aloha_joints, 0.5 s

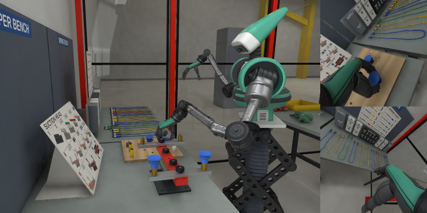R joints 18 55 38 114 64 -111 0, 377 -481 304, 0 0 -100, 100 0 0, 96, tips 15 -12 123, 21 106 124, 4 106 125, -13 107 122, -28 104 102. L joints 24 40 -37 118 22 -77 40, 470 145 27, 0 0 -100, -99 12 0, 30, tips 15 -25 124, 24 -70 125, 6 -69 124, -10 -40 65, -21 -39 59. Torso joints 310. Base. Camera 279 1348 463, 18 -96 -20, -98 -18 1
[0.419, 0.690, -0.644, 2.054, 0.378, -1.336, 0.694, 0.31, 0.015, -0.025, 0.124, 0.024, -0.070, 0.125, 0.006, -0.069, 0.124, -0.010, -0.040, 0.065, -0.021, -0.039, 0.059, 0.311, 0.965, 0.667, 1.985, 1.109, -1.939, 0.003, 1.00, 0.015, -0.012, 0.123, 0.021, 0.106, 0.124, 0.004, 0.106, 0.125, -0.013, 0.107, 0.122, -0.028, 0.104, 0.102, 0.310, 0.000, 0.000, 0.000]

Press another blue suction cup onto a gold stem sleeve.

[0.455, 0.811, -0.498, 2.097, 0.572, -1.378, 0.607, 0.13, 0.017, -0.043, 0.119, 0.022, -0.058, 0.123, 0.006, -0.060, 0.122, -0.010, -0.040, 0.059, -0.020, -0.040, 0.054, 0.311, 0.965, 0.667, 1.986, 1.109, -1.939, 0.003, 1.00, 0.015, -0.012, 0.123, 0.021, 0.106, 0.124, 0.004, 0.106, 0.125, -0.013, 0.107, 0.122, -0.028, 0.104, 0.102, 0.310, 0.000, 0.000, 0.000]
